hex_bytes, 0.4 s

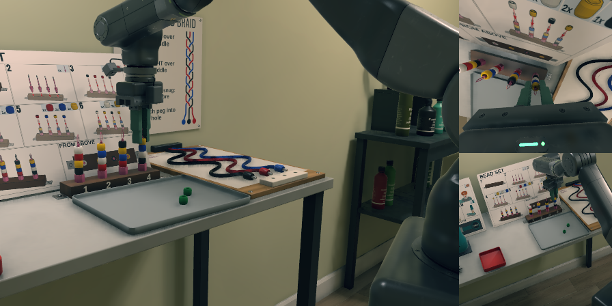R -190 173 975, 0 100 0, 41 0 91, 17. Camera 272, 1 20 98, 100 -3 0

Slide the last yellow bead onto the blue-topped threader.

7F77F97A68057F781CB70
